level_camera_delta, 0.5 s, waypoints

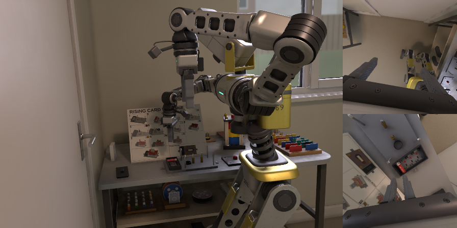R -23 398 1397, -1 100 0, -25 0 -97, 17. L 38 114 773, 0 100 0, -4 0 100, 110. Base. Camera 1293, -1 19 98, 100 6 0

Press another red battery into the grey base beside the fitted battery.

R514359547489594510509 L500500500 B500500500
